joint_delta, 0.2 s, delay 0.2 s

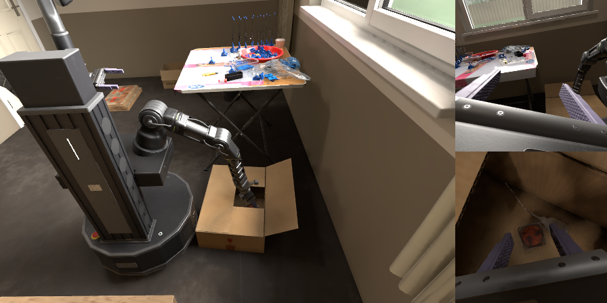R joints 94 90 16 63 28 -9 110, 146 -629 66, 12 -27 -96, -86 -51 4, 68. L joints 67 35 59 108 37 72 41, 463 103 792, -1 -100 -7, -93 3 -38, 110. Torso joints 227. Camera -875 -562 1296, 78 5 -62, 1 -100 -6

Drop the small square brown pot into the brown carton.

R508473507540498487500500
